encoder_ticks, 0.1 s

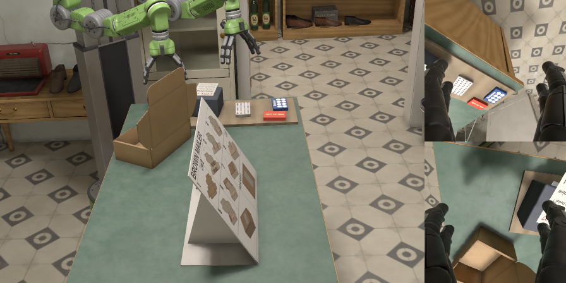R joints -21 -15 88 40 61 -149 20, 475 -49 152, 0 0 -100, 47 88 0, 126, tips 18 -74 147, 18 74 147, -18 74 147, -18 -74 146. L joints 13 -26 85 58 52 -133 -53, 501 283 151, 21 0 -98, 0 100 0, 126, tips 18 74 147, 18 -74 147, -18 -74 147, -18 74 147. Torso joints 770. Base. Camera 2187 -986 949, -73 48 -49, 58 81 -6
1811,1876,3047,2506,2737,357,2271,126,18,-74,147,18,74,147,-18,74,147,-18,-74,146,2198,1752,3019,2704,2637,534,1442,126,18,74,147,18,-74,147,-18,-74,147,-18,74,147,770,0,0,2048

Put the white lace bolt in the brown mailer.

1812,1874,3047,2506,2738,356,2271,126,18,-73,147,18,74,147,-18,74,146,-18,-73,147,2197,1751,3020,2704,2637,534,1443,126,18,74,147,18,-74,147,-18,-74,147,-18,74,147,770,33,52,2028
